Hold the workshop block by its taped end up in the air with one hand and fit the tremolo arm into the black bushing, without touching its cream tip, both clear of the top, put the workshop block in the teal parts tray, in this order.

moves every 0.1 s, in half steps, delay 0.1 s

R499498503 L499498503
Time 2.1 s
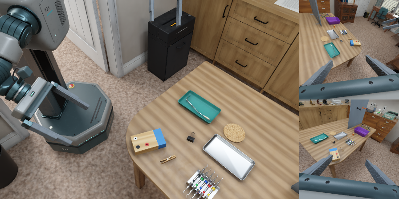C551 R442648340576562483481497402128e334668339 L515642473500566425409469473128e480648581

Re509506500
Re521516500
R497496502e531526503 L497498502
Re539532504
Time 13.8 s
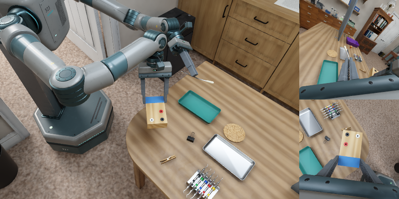C551 R503685394504595469401500489080e436623360 L547668417540534415439440448003e473676538

R493468541500450500500 L485444515475492512500
R493468541498450501500 L485444515475494512500
R493468541498450501500 L485446515473492513500
R492468543497450499500 L487446514473492513500
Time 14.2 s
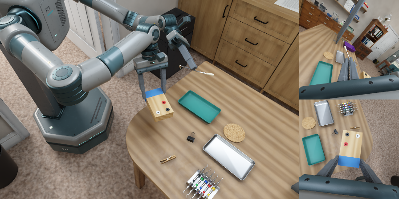C551 R503681400512595471408500462080e435621359 L545659419541525412446429454003e471679539

R492468543499452498500 L485444515474492515500
R491468542499452498500 L485444515476492514500
R491468542500452500500e493482495 L486444517476492514500
R492468543500450500500 L488446516475492512500
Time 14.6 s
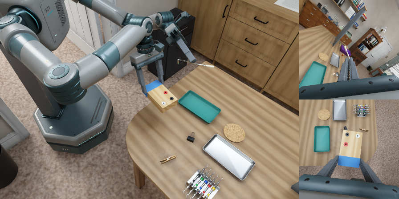C551 R502676406520595475421500438080e434619358 L543651421544516411454419463003e469683539

R492468543500450500500 L488448516475492512500
R492468543499450498500 L486448517475492512500
R492468543499450498500 L486448517475492512500
R492468543497450499500 L487458514476492511500
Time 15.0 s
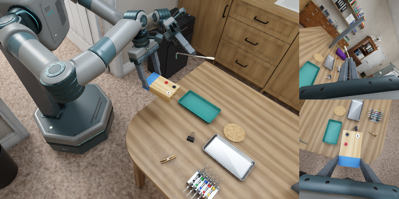C551 R501672413526595482441500419080e433616357 L542643423547507412461412473003e467687537

R492468543498450501500 L492470514478494510500
R490468544500450500500 L494488510483494510500
R490468544499452498500 L495504507486496508500
R489468543499454498500 L496514505490496506500
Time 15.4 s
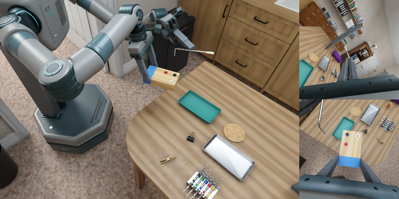C551 R500667419529595489466500406080e433614357 L541639425549500413468407481003e463691534

R492470539499458498500 L497520504490496503500
R492476532499464498500 L497518504492498502500
R493482524500472500500 L497516502
R494488517500482500500 L498508501497500502500
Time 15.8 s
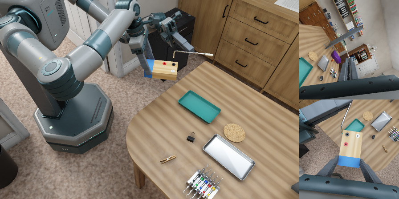C551 R499664425531595496488500401080e433613357 L541642425551497414470406485003e460695532

R497490511
R498492505501496497500
L497498504
hold
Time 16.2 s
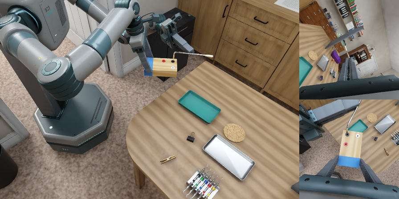C551 R498663426531595498494500400080e433613357 L541643425551497414471405486003e459696532

hold
L497498502
L497500502498500501500
L497502502496500500500
L497502502
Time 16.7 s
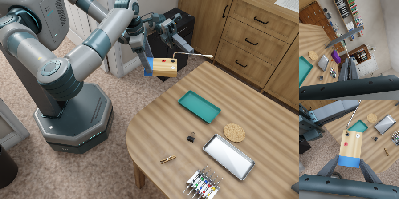C551 R498663426532595498494500400080e432613357 L540644425551497414471405487003e459696532

L497504502496500500500
L497504502
L497506502
R497496504 L498508501498500501500
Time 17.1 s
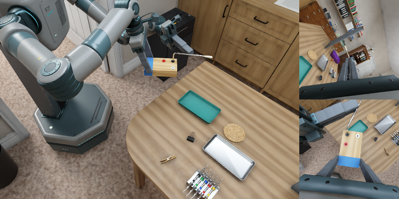C551 R498663426532595498494500400080e432613357 L540645425551495414471405489003e458697532

L498508501
L499508503
L497506504
L497506504
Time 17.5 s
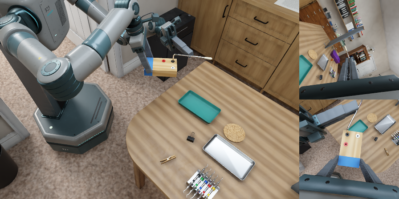C551 R498663426531595498494500400080e432613357 L540646425551495414472405489003e457698532

hold
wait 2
L499496503500500500540
L497496504500500500540
L497496502499500498540
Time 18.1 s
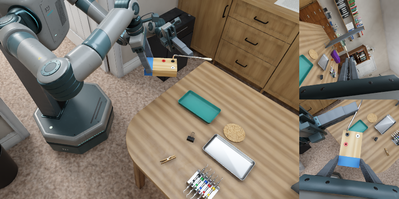C551 R498663427531595498494500400080e432613357 L540647425551495414472405489003e456699533

L497496502499500498540
L497498502500500500540
L499498503500500500540
L499498503500500500540
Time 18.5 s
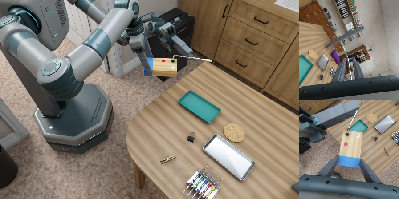C551 R498663427531595498494500400080e432613357 L540647425551495414472405489039e456699533

L499496503500500500540
L497496502500500500540
L497496502500500500540
L497496502500500500540
L497498502500500500539
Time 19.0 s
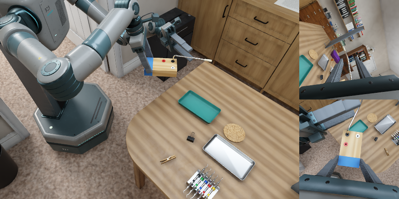C551 R498663427531595498494500400080e432613357 L540647425551495414472405489061e456699532

hold
hold
hold
L495500503498504501500
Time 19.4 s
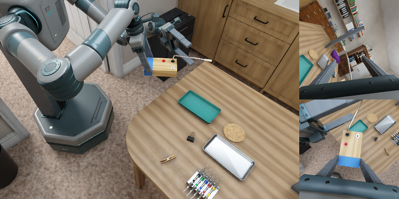C551 R498663427531595498494500400080e432613357 L540647425551495414472405489100e456699532

L492506502500512504500
L486512503500522509500e534472550
L481518503501532513500e545462560
Re501498502 L477522504501538518500
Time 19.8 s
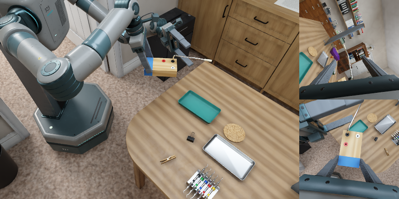C551 R498663427531595498494500400080e432613357 L539649425545496411474404491100e458698535

L473524506502542520500
L472524507501544518500
L472522507501544518500
R498496501 L472522507501546518500
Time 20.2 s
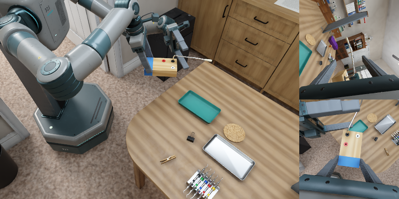C551 R498663427531595498494500400080e432613357 L535653425524501403482402495100e464692543

L470518508501546518500
L470518508501544518500
L468518509501544518500
L465512508501544518500
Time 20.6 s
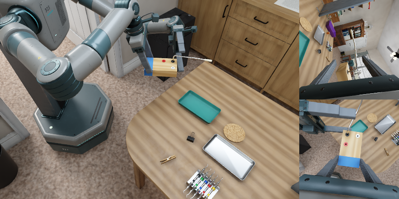C551 R498663426531595498494500400080e432613357 L532658426500503400491400497100e468686542

L463508507501544518500
L461504508501544518500
L463500507501542518500
L467498507502536515500
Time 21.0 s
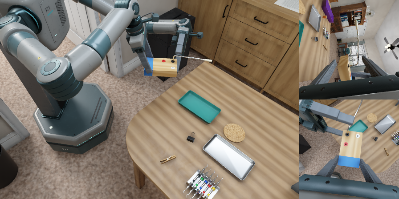C551 R498663426531595498494500400080e432613357 L526660426476502403501400498100e471679536

L473496506501528511500
hold
L489496504500508504500
hold
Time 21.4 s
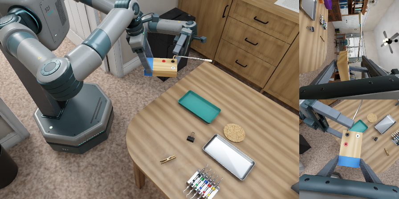C551 R498663426531595498494500400080e432613357 L523660427462500408507400497100e474670530

L495498503
hold
hold
L497500502500500496460
L496502505499500494460
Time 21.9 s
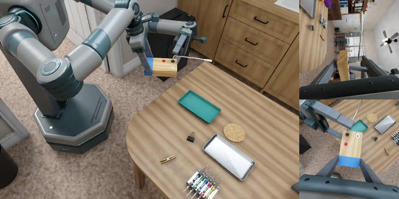C551 R498663426531595498494500400080e432613357 L522660427461500408508400497098e474669530

L496502505498500492460
L496500505496500493460
L496502505496500493460
L496502505496500493460
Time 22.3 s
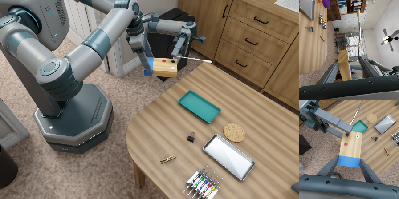C551 R499662426532595499494501400080e432613357 L522661427461500408503400498072e474670530

L495502503496500493460
L495500503496500493460
L495500503497500495460
L496496505499500498460
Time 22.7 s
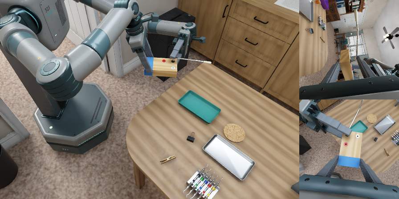C551 R498662426532595499494501400080e432613357 L522662427461501408498400500059e474671530

L497494504500500500460
L497496504500500500460
L497496502498500501460
hold
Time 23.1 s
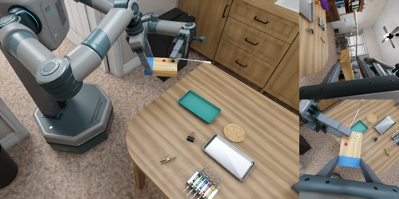C551 R499662427533595499494501400080e432613357 L522662427461501408497400500058e474671530

hold
L497494504500500500522
hold
hold
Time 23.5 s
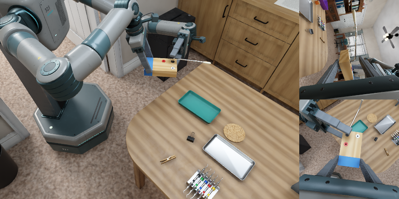C551 R498663426531595498494500400080e432613357 L522662427461501408497400501080e473671530

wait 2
L499498510
L503498517498500501500
L510496534
L517496550
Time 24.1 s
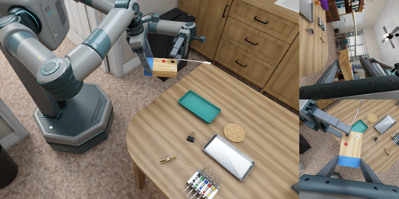C551 R498663426531595498494500400080e432613357 L522662428461501408498400500080e474671531

R505500502499502498500 L520496569502496499500
R516508500499506498500 L522498581506494499500
R536524498499514498500 L521498591513488495500
R555540497499522498500 L520496601520482491500
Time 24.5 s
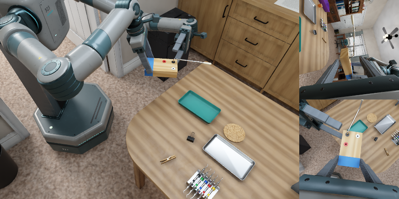C551 R499663426531595498493500400080e433613358 L525662437462501407498400500080e475672537

R577556494499532498500 L516496608525476488500e495528615
R594566491499538498500 L515496613528474489500e491524619
R603574491499542498500e558536559 L512498612528474489500
R608578488499542498500e559536565 L512496608528474489500
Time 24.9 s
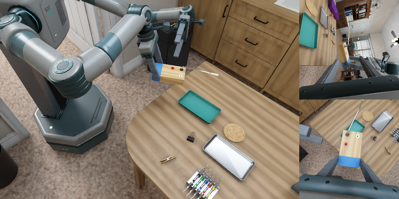C551 R510672425530595493478500402080e439617363 L529662453474515405493401486080e474676555

R608580488498542497500 L509498591524478489500
R607580486498542497500 L507496570518484492500
R602578489498540497500 L504496544511490496500
R596576488498536497500
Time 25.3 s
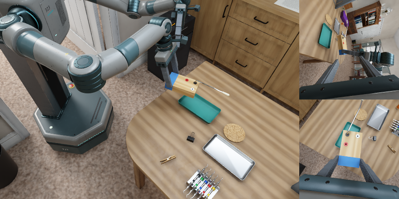C551 R527685423527595486456499410080e448623373 L531662468487529405491405472080e472677571

R586576491498532497500
R578574491498528497500
R567568493498522497500
R558560493498518497500
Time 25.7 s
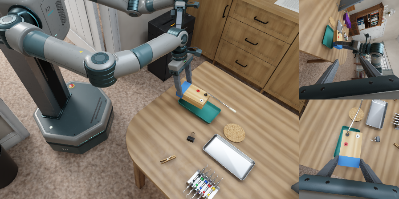C551 R542698421523595481440499420080e456630386 L532661471490532406491405469080e472676574

R544544494498514497500
R530532497498510497500
R518516499
hold
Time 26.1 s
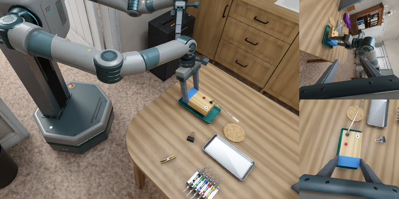C551 R550707421522595479433499426080e460635395 L532661471490532406491405469080e472676574

hold
hold
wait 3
R497496499 L497498499
hold
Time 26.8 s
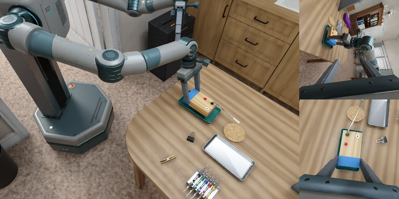C551 R552708420522595478432499426080e461636396 L532661471490532406491405469080e472676574

hold
R500502500498500497500 L497498499
R500510500
R500522500
R500530500498500497500
R500530500
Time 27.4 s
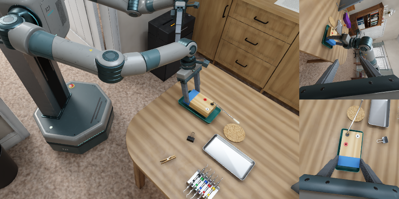C551 R552710420523595478432499426080e461637396 L532661471490532406491405469080e472676574

R500524500
R498516501
R498510501
hold
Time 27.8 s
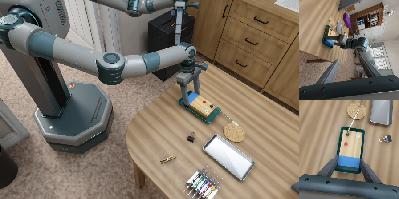C551 R552715420524595478432500426080e461640397 L532661471490532406491405469080e472676574

hold
hold
R497496499
hold
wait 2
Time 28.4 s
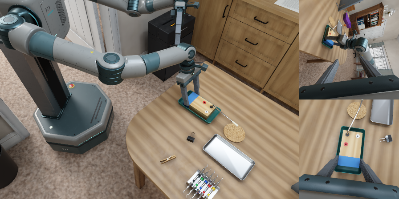C551 R552715420524595478432500426080e461640397 L532662471490532406491405469080e472676574

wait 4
R498496501499500498520
R498498501500500500500
hold
hold
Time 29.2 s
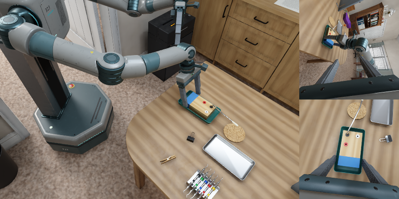C551 R552715420524594477432500426100e461640397 L531661471490532406491405469080e472676574

R497498499
R496494500
R494490501
R491474505
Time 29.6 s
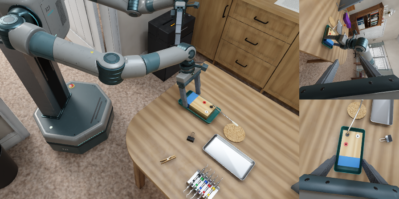C551 R552715420524595478432499426100e461640397 L532661471490532406491405469080e472676574

R487456510
R484432513
R484412516
R481398515
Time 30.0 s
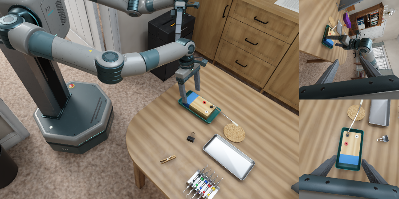C551 R551708422524594478432500426100e460637395 L532661471490532406491405469080e472676574

R481394515500502500500
R482406512
R487426510
R490452506
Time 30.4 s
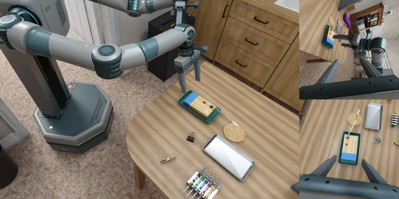C551 R548693424524594477432500427100e460629394 L531661471490532406491405469080e472676574

hold
R497488502
hold
R498496501
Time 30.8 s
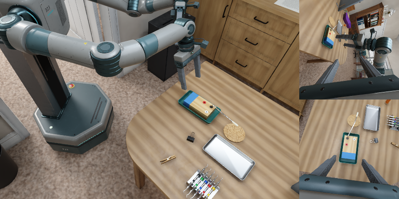C551 R548688425524594477432500427100e460625393 L532661471490532406491405469080e472676574

hold
hold
hold
hold
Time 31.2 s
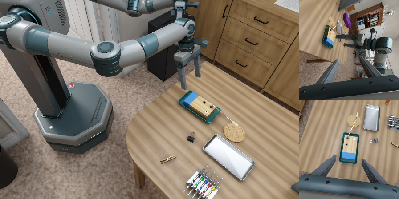C551 R548688425524594477432500427100e460625394 L531661471490532406491405469080e472676574

R497498499
hold
hold
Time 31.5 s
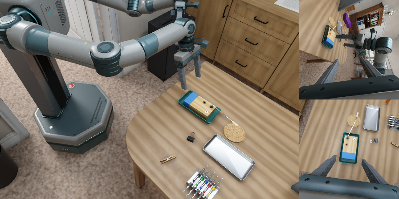C551 R548688425524594477432500427100e460625394 L531661471490532406491405469080e472676574

hold
R497498499
done
